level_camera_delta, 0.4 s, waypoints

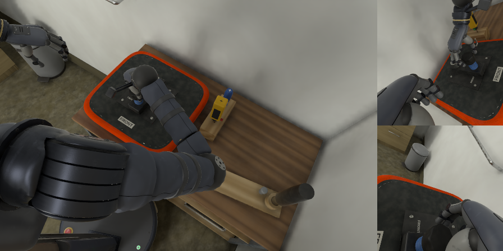R -154 730 478, 1 100 -1, -51 1 86, 55, tips 15 11 124, 24 82 126, 7 81 125, -9 39 65, -22 40 58. L -403 602 505, 10 99 4, -92 10 -37, 61, tips 15 -9 125, 21 -85 126, 4 -85 125, -12 -86 122, -27 -88 109. Base. Camera 902, 5 90 43, 100 -6 0

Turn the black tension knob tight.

R502499501500405501501t500500500i500500500r500500501l501499501 L500500500500499500500t500500500i500499500m500501499r500500500l500500500 B500500500
